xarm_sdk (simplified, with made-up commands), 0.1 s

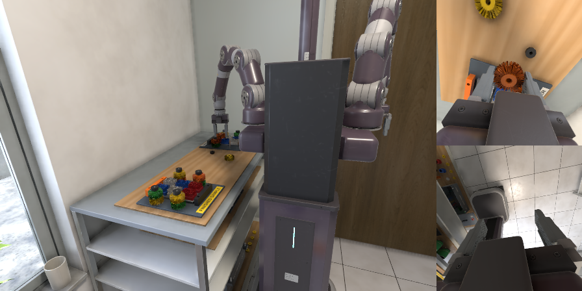R 307 -277 191, 0 0 -100, 0 -100 0, 94. L 351 473 124, -1 -1 -100, -18 98 -1, 54. Base. Camera -877 -32 494, 87 38 -31, 38 -92 -5
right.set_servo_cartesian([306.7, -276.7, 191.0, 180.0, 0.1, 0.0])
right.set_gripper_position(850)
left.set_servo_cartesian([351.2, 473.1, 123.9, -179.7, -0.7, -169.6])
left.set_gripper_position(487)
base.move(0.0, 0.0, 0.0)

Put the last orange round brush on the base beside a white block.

right.set_servo_cartesian([306.6, -276.6, 191.0, 180.0, 0.1, 0.0])
left.set_servo_cartesian([399.9, 454.0, 120.8, -179.4, -0.2, -169.6])
left.set_gripper_position(435)
base.move(-0.1, 0.0, 0.0)
